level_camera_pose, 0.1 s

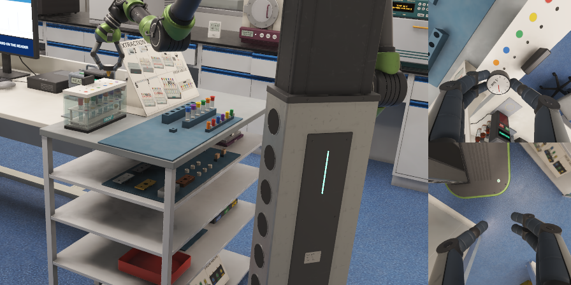R 410 722 1535, 0 100 0, -32 0 95, 39, tips 0 -29 145, 12 28 147, -12 28 147. L -357 377 1829, 0 100 0, -98 0 -18, 32, tips 0 24 145, 12 -24 146, -12 -25 147. Base. Camera 1435, 2 33 94, 100 -7 0
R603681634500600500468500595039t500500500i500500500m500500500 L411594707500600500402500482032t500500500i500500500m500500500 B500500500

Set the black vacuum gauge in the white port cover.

R603681634500600500468500595040 L402597712500600500402500481017t500490497i500508498m500508497
